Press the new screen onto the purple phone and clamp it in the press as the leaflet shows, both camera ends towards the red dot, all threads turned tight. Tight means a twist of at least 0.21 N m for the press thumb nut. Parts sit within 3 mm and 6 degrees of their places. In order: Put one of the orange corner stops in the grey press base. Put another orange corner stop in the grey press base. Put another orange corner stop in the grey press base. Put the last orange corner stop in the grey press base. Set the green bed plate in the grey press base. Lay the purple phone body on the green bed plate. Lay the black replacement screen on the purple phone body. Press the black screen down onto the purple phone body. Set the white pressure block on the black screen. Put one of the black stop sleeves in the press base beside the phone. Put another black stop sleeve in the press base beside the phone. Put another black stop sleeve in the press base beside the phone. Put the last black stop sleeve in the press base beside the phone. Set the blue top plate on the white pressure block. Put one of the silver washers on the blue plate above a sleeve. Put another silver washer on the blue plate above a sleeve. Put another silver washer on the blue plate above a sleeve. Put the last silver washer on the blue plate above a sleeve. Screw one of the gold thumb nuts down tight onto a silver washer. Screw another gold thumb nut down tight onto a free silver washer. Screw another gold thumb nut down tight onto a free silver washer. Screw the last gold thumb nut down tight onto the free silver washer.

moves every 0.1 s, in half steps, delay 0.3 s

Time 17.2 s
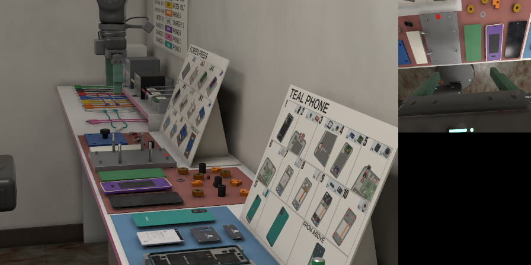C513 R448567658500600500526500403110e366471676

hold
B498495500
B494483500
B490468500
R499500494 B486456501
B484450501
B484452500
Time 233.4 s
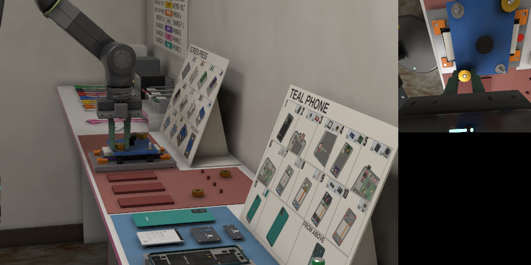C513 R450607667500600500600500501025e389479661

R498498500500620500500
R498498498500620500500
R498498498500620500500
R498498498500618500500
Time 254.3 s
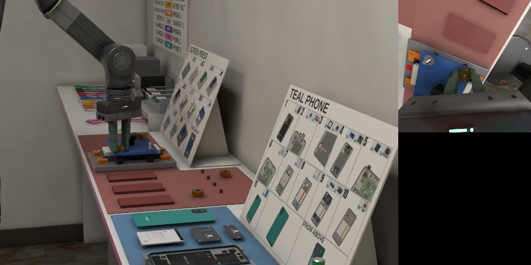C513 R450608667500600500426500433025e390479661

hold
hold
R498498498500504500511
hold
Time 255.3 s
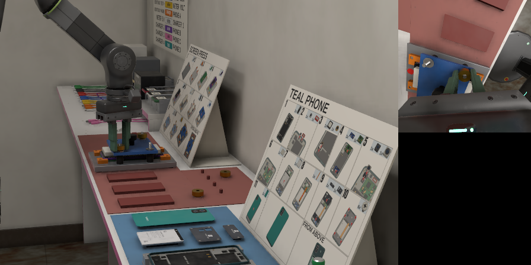C513 R450608667500600500420500440036e390479661

hold
hold
hold
R498480500
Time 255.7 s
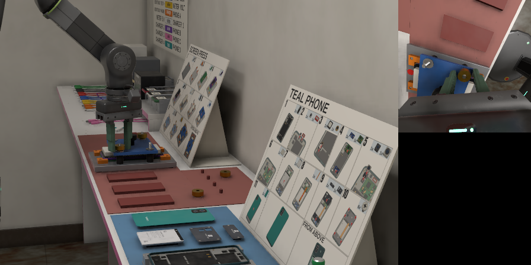C513 R450608667500600500420500440036e390479661

R500462498500498500500
R511458482500488500500
R524464461500476500500
R542476440500466500500
R556486425500458500500
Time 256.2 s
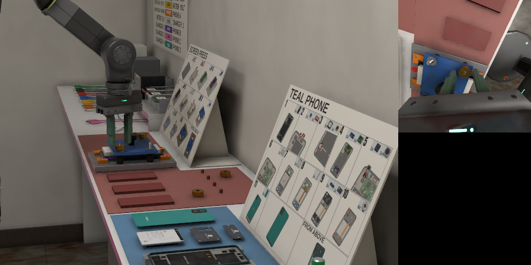C513 R451602666500600500422500437036e386478659

R565494419500454500500
R567496419500452500500
R570500423500452498500
R570502425498454498500
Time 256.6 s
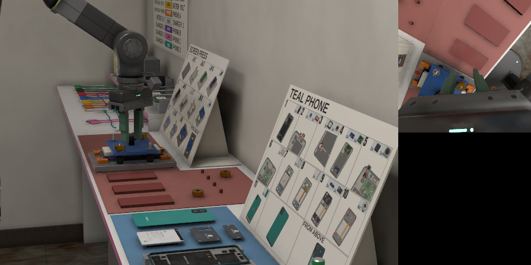C513 R463598651500600500444500417036e392479653

R573504428498454498500
R575508432500452500500
R578512433500452500500
R578518437500454498500
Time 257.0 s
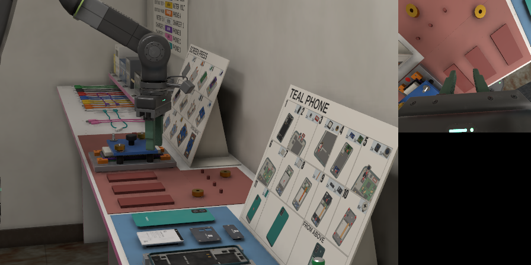C513 R478599634500600500476500403036e404485647

R571526445498458498500
R561532455498460498500
R540534473500470498500
R518528487500482498500
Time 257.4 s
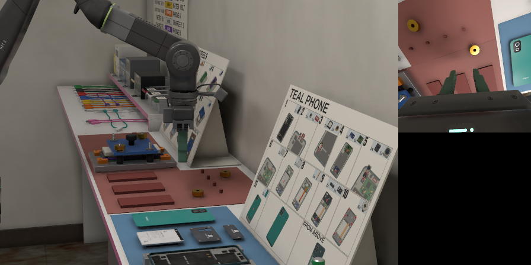C513 R495603620500600500510500400036e419496641

R506514497500490498500
R500504502
R498500502500500500500
hold
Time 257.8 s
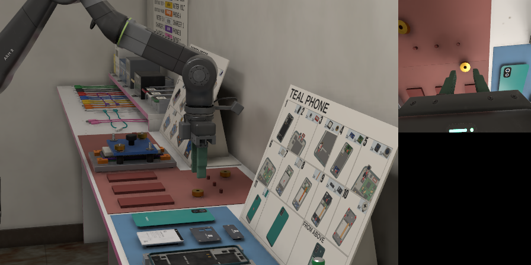C513 R501609616500600500526500404036e425502639

hold
hold
hold
R498496502
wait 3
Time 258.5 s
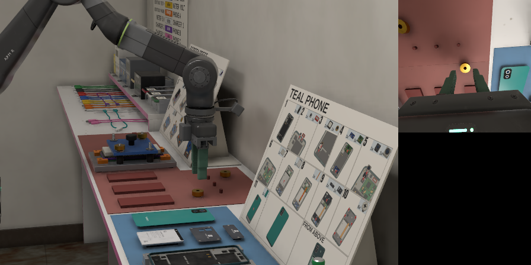C513 R501609616500600500526500404036e425502639

R494516499500502500500
R491534497
R493542497500502500500
R498540500
R498532500
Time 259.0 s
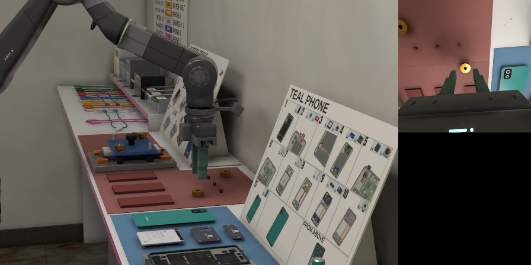C513 R501612616500600500525500403036e426503639

R498520500
R498508500
hold
hold
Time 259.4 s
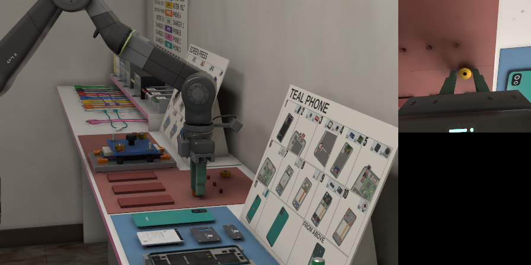C513 R500620616500600500525500403036e429506638

R498498500500500500464
hold
hold
hold
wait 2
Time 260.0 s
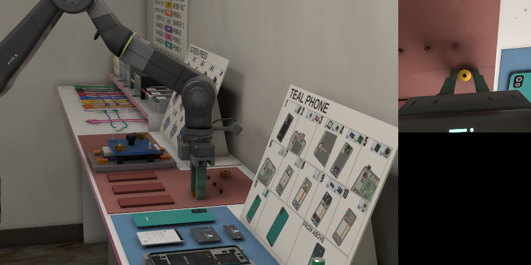C513 R500621616500600500525500403036e429506638

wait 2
R496478503498492498500
R494456509498480498500
R483438529500458500500
R470436550500440502500
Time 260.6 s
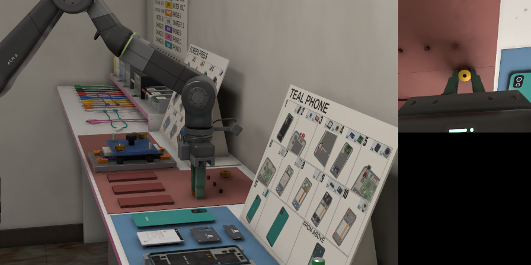C513 R500620616500600500526500403025e429505638

R461444568500430500500
R455458579500428500500
R452470584500428500500
R450478584500428500500
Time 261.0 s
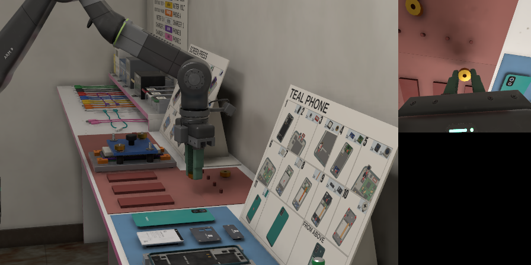C513 R496608623500600500557500418025e420496644

R450484586500428500500
R450486586500428502500
R450490586500428502500
R450494586500428500500
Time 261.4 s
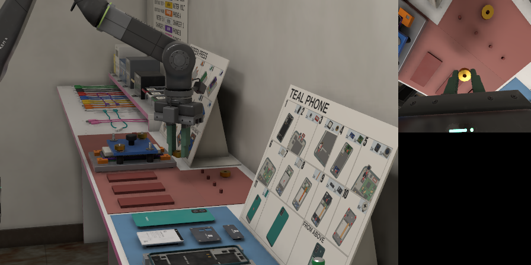C513 R486602641501600500592499460025e410489652

R452496586502430500500
R455496579502434500500
R466498559500448500500
R476498539500466500500
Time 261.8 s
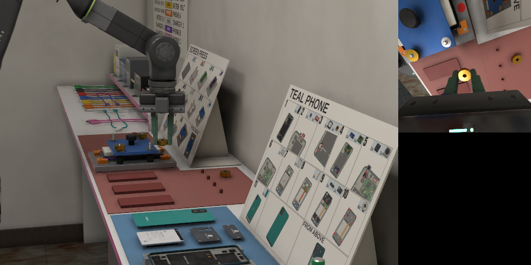C513 R476601660500600499599500514025e401485660

R487498521500484502500
hold
R498498500502500500500
R500498498
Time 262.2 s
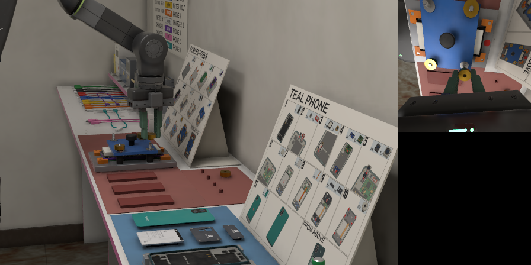C513 R470600672500600500589500546025e398483663

hold
hold
hold
hold
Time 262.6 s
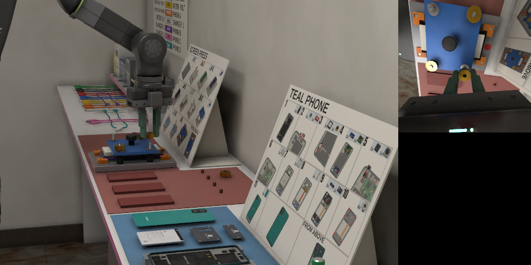C513 R469600672500600500589500546025e398483663

R498500498
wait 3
R498504498
R500510498
R500512498
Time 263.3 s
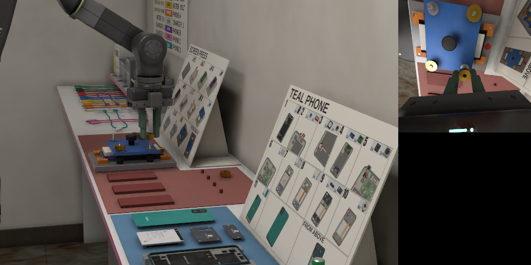C513 R469601672500600500589500546025e398484663

R498510498
R498512498
R498516500
R498514500
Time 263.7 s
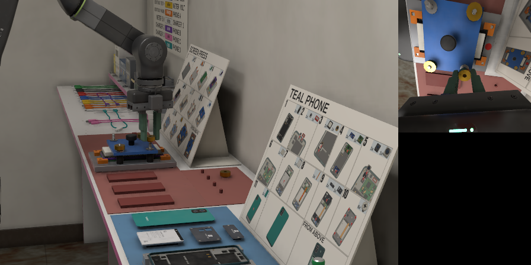C513 R470603672500600500589500546025e399484664

R498510500
R496506499
hold
hold
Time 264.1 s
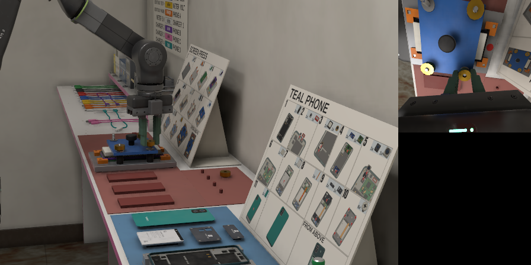C513 R470606672500600500589500546025e401485664

R496502499500546500500
R496504499500592500500
R496504499500610500500
R496504499500614500500
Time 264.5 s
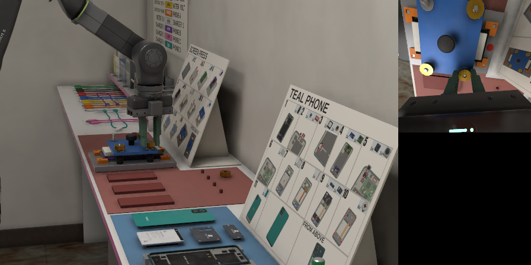C513 R470606672500600500594500534025e401485664

R496502499500614500500
R496502499500612500500
R496502499500612500500
R496502499500614500500
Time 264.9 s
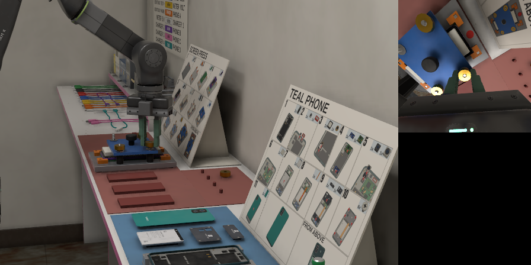C513 R470606672500600500589500454025e401485664

R496502499500614500500
R496502499500614500500
R496502499500614500500
R496504499500612500500
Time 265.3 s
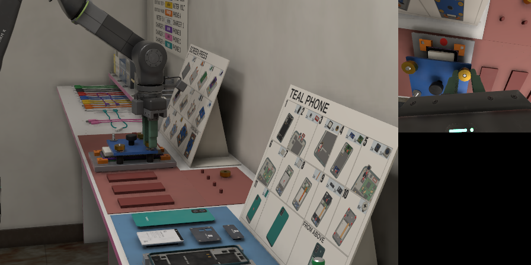C513 R470606672500600500526500403025e401485664

R496504499500612500500
R496504499500614500500
R496504499500614500500
R496504499500614500500
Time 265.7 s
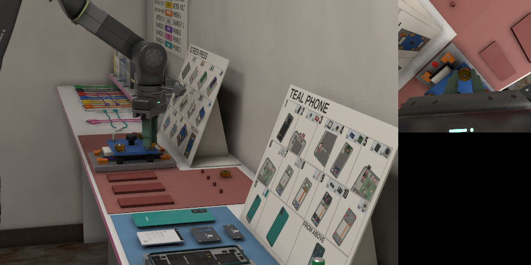C513 R470606672500600500445500416025e401485664

R496502499500612500500
R496502499500612500500
R496502499500614500500
R496502499500614500500
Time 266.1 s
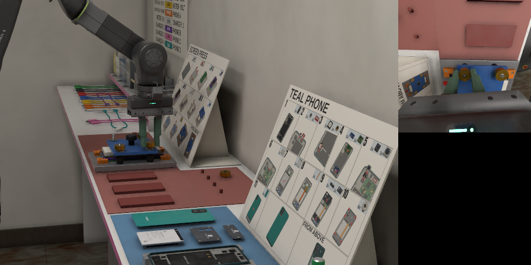C513 R470606672500600500401500485025e401486664

R496502499500614500500
R496504499500606500510
R496504499500566500500
R496504499500524500500
